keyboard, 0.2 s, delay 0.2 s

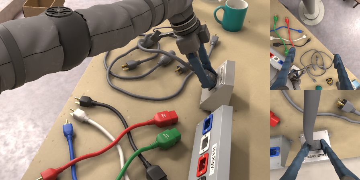R 195 566 655, 44 89 -11, 25 0 97, 33. L -194 292 664, 0 100 0, -35 0 94, 124. Camera 642, -1 68 73, 100 1 0

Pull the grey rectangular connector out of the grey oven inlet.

R> a7 r4 w2 x9
